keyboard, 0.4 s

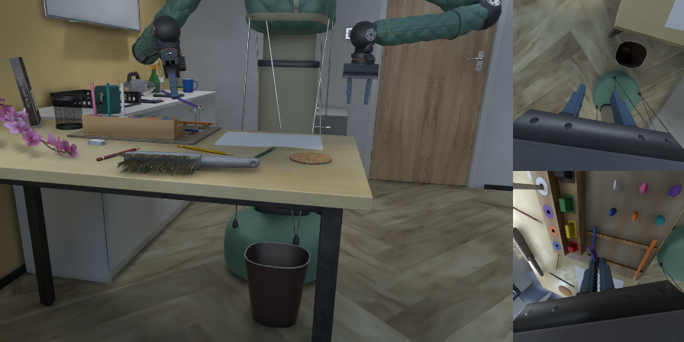R -248 101 1193, 17 91 -38, -14 40 91, 6. L 345 117 1316, 0 100 0, -98 0 18, 46. Base. Camera 958, 1 27 96, 100 -2 0

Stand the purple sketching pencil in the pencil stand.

R> a23 r30 s30 k10 q10 j22 x6
